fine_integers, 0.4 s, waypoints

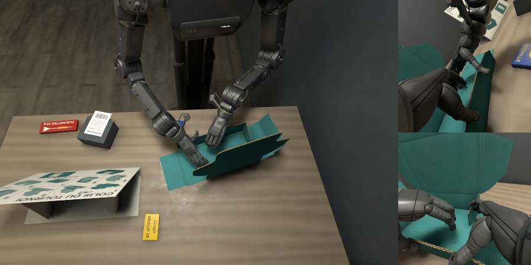R 402 -72 64, -7 70 -71, 100 5 -5, 81, tips 14 -31 89, 22 110 90, 2 109 92, -11 109 90, -25 104 71. L 369 -26 71, 11 -10 -99, -74 66 -15, 61, tips 13 -2 104, 18 -76 105, 3 -75 105, -10 -76 102, -23 -78 91. Base. Camera 675 -186 829, -41 13 -90, 23 97 4
40226,-7223,6426,-17161,-17686,-6580,8060,1440,-3081,8932,2179,10988,8964,188,10889,9168,-1072,10917,8958,-2535,10364,7147,36900,-2640,7125,-12541,28047,-2124,6088,1325,-218,10447,1760,-7602,10549,336,-7530,10512,-1030,-7634,10225,-2328,-7770,9050,0,0,0

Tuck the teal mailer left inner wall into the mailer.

40692,-7471,5832,-17095,-17892,-7030,8060,1309,-2421,9435,1800,10591,9226,373,10806,9223,-1072,10417,9258,-2435,10064,7547,37144,-2628,7158,-12530,28052,-2130,6114,1264,-268,10482,1738,-7515,10538,329,-7607,10509,-1034,-7614,10226,-2337,-7763,9054,2,-2,0
